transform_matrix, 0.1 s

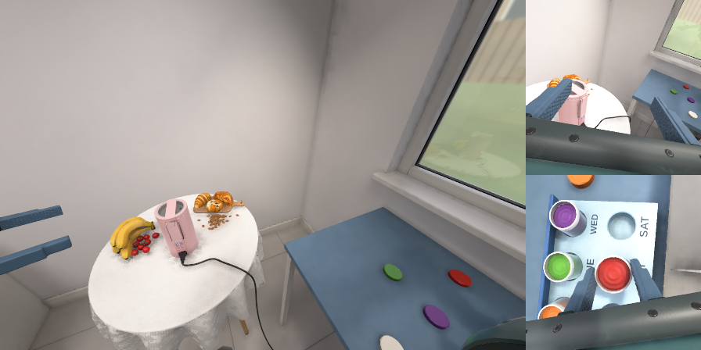R 40 -640 847, -41 -22 -88, -49 87 1, 47. L 417 322 1135, 62 -76 -19, -78 -63 -1, 110. Base. Camera 118 -17 1387, 84 -16 -51, -18 -98 0
right matrix: -0.770 -0.486 -0.414 0.040 -0.433 0.874 -0.222 -0.640 0.470 0.008 -0.883 0.847; gripper: 0.047
left matrix: 0.111 -0.777 0.619 0.417 -0.151 -0.629 -0.763 0.322 0.982 -0.009 -0.188 1.135; gripper: 0.110
base: 0.000 0.000 0.000

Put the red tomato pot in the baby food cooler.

right matrix: -0.769 -0.487 -0.414 0.040 -0.433 0.873 -0.224 -0.640 0.470 0.007 -0.882 0.829; gripper: 0.037
left matrix: 0.111 -0.777 0.619 0.417 -0.151 -0.629 -0.762 0.322 0.982 -0.009 -0.187 1.135
